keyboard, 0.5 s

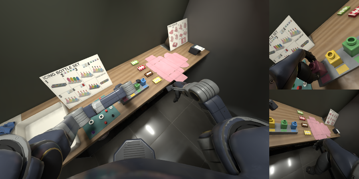R 244 475 292, 0 100 -1, 13 1 99, 68, tips 15 5 125, 24 88 125, 6 89 125, -10 41 66, -21 39 60. L -99 614 391, -2 100 0, 63 1 -78, 35, tips 15 -20 124, 24 -70 125, 6 -70 125, -10 -43 56, -22 -42 51. Base. Camera 711, 0 82 57, 100 0 0

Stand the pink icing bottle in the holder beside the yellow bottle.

R> x1 L> f8 x15 thumb -1 5 1 index 1 -3 1 middle 0 -3 1
